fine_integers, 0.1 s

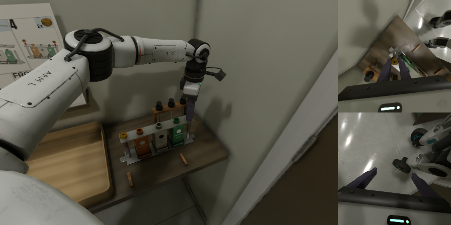R -136 -317 484, 2 35 -94, 89 42 18, 128. L 606 235 941, 0 0 -100, -96 -27 0, 25. Base. Head 32 40. Camera 142 45 1371, 65 41 -64, 53 -85 0
-13589,-31715,48427,-15297,-25020,-4687,12800,60621,23535,94106,-25070,18913,10,2503,0,0,0,5596,6994

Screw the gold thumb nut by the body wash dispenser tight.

-13569,-31725,48422,-15300,-25022,-4685,12800,60621,23536,94106,-20172,24067,5,6,-23,1,0,5591,6994
